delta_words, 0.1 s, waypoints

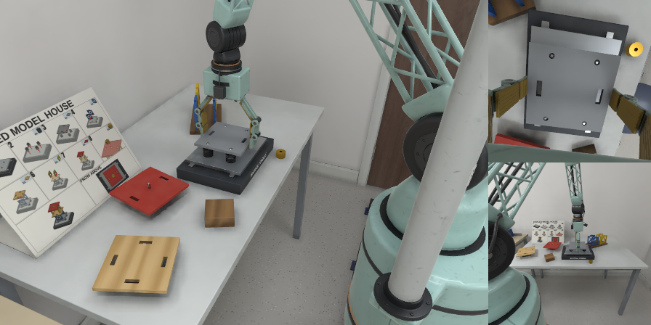R -48 633 1085, 0 100 0, 92 0 -39, 159. Base. Camera 722, 0 55 83, 100 -1 0

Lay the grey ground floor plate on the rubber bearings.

R down 6 tipaway 0 close 10 B500500500
